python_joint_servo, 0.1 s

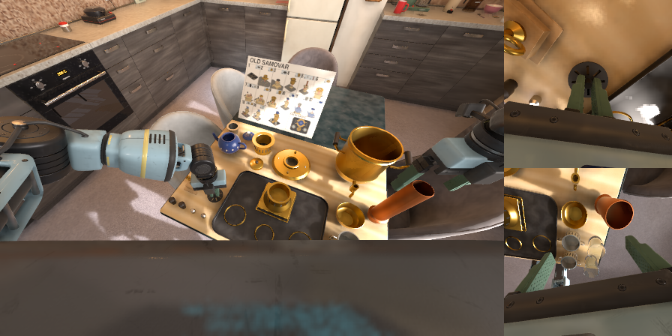R joints 129 85 -100 131 -82 97 -134, 332 -383 1054, 0 0 -100, -1 -100 0, 110. L joints 101 29 -117 98 78 -61 80, 445 145 791, 0 1 -100, 11 -99 -1, 11. Torso joints 468. Base. Head 0 54. Camera 146 0 1376, 58 0 -81, 0 -100 0
right.servo_j([2.253, 1.481, -1.751, 2.279, -1.434, 1.687, -2.331])
right.gripper.move(0.110)
left.servo_j([1.763, 0.505, -2.041, 1.705, 1.362, -1.069, 1.395])
left.gripper.move(0.011)
torso.move(0.468)
base.move(0.000, 0.000, 0.000)
head.move(-0.001, 0.950)

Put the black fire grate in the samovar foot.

right.servo_j([2.253, 1.482, -1.750, 2.280, -1.434, 1.687, -2.331])
left.servo_j([1.786, 0.515, -2.030, 1.730, 1.376, -1.090, 1.399])
left.gripper.move(0.000)
